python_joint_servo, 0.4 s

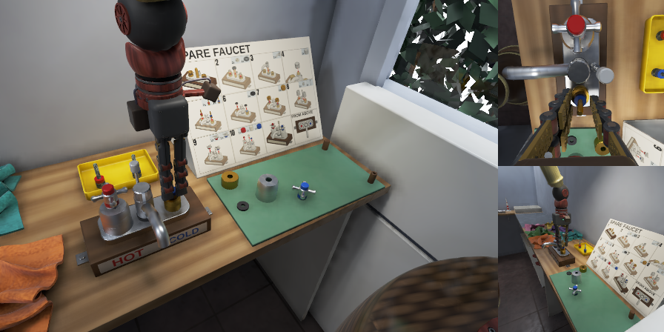R joints -33 20 40 92 0 28 -78, 478 290 978, 0 0 -100, 93 36 0, 28. Torso joints 380. Camera 57 256 1350, 76 -20 -62, -19 -98 9
arm.servo_j([-0.573, 0.343, 0.693, 1.599, 0.002, 0.496, -1.368])
arm.gripper.move(0.028)
torso.move(0.380)

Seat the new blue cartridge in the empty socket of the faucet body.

arm.servo_j([-0.572, 0.341, 0.690, 1.599, 0.001, 0.504, -1.369])
arm.gripper.move(0.012)
